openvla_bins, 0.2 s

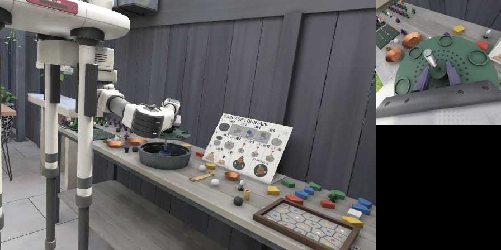R -109 25 1376, -16 48 86, 99 9 13, 37. Base. Camera 446, 11 -98 -17

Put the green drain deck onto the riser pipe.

125 148 131 128 128 128 0 128 128 128
